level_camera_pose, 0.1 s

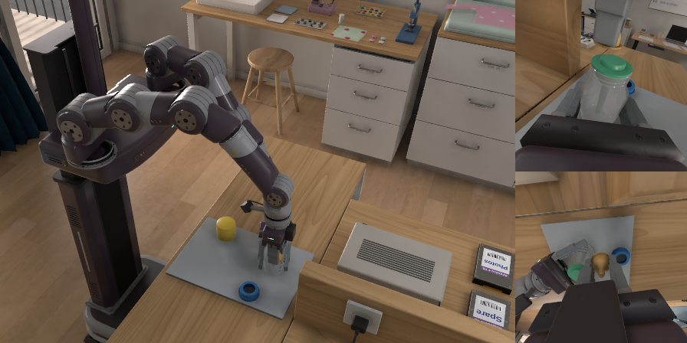R 71 1037 917, 1 100 -1, -33 0 -94, 29. L 69 1122 954, -8 26 -96, -100 0 8, 60. Base. Camera 1173, 1 64 77, 100 -2 0
R518759479501600499467500406029 L517781489492526404400500508060 B500500500

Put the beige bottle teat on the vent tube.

R518754489501600501474501403000 L517781489492526404400500508050
